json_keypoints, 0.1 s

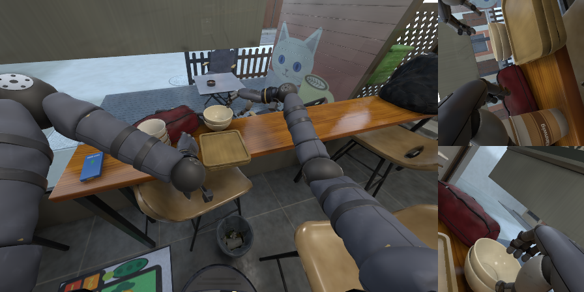R 722 -69 1140, 21 50 -84, 34 77 54, 46, tips 15 17 125, 21 77 126, 4 77 126, -13 78 121, -27 80 109. L 476 151 1115, 42 74 -53, -87 49 0, 96, tips 15 13 123, 21 -105 124, 4 -106 125, -13 -106 122, -28 -104 102. Base. Head 0 45. Camera 132 0 1493, 71 0 -71, 0 -100 0
{"right": {"points": [696.3, -128.7, 1241.3, 710.6, -94.1, 1122.7, 733.2, -43.7, 1158.3], "thumb": [15.2, 16.5, 124.7], "index": [20.6, 77.2, 125.9], "middle": [3.9, 77.3, 125.5], "ring": [-12.7, 77.8, 121.3], "little": [-27.4, 79.9, 109.2]}, "left": {"points": [426.1, 62.2, 1178.4, 425.8, 179.4, 1114.9, 526.6, 122.0, 1114.5], "thumb": [15.3, 12.5, 122.9], "index": [21.1, -105.0, 124.5], "middle": [4.0, -106.2, 125.3], "ring": [-12.5, -106.5, 121.6], "little": [-28.3, -103.7, 102.5]}, "base": [0.0, 0.0, 0.000], "head": [0.001, 0.785]}

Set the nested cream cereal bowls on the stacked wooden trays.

{"right": {"points": [696.6, -128.9, 1241.3, 711.0, -94.6, 1122.6, 733.6, -43.8, 1158.4], "thumb": [14.8, 16.2, 125.0], "index": [20.5, 77.3, 125.9], "middle": [3.9, 77.5, 125.6], "ring": [-12.7, 77.6, 121.3], "little": [-27.5, 80.4, 109.4]}, "left": {"points": [426.5, 61.9, 1178.5, 425.9, 179.1, 1114.9, 526.8, 121.9, 1114.4], "thumb": [14.8, 11.8, 122.7], "index": [21.0, -106.3, 124.3], "middle": [4.3, -105.8, 125.3], "ring": [-12.5, -106.6, 121.6], "little": [-27.8, -103.0, 102.8]}}
